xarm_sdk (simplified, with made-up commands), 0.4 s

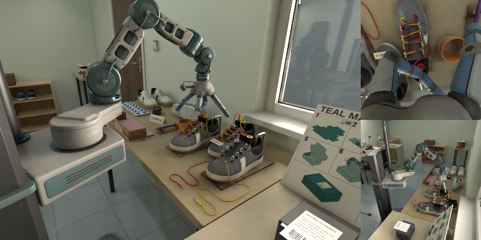R 570 -142 145, 0 0 -100, 97 25 0, 0, tips 0 -8 127, 120 0 141, 0 9 127, -119 0 143. Base. Camera -229 -583 456, 77 54 -35, 58 -82 0
arm.set_servo_cartesian([569.7, -142.1, 144.7, 179.9, 0.3, 104.7])
arm.set_gripper_position(0)
arm.move_thumb(0.0, -8.1, 127.0)
arm.move_index(119.6, 0.0, 141.4)
arm.move_middle(0.0, 9.1, 127.3)
arm.move_ring(-118.6, 0.0, 143.0)
base.move(0.0, 0.0, 0.0)

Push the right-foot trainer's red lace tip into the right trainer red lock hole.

arm.set_servo_cartesian([569.9, -141.5, 132.4, 180.0, 0.2, 104.7])
arm.move_thumb(0.0, -4.5, 125.0)
arm.move_index(117.2, 0.0, 143.8)
arm.move_middle(0.0, 3.1, 123.3)
arm.move_ring(-116.3, 0.0, 145.0)
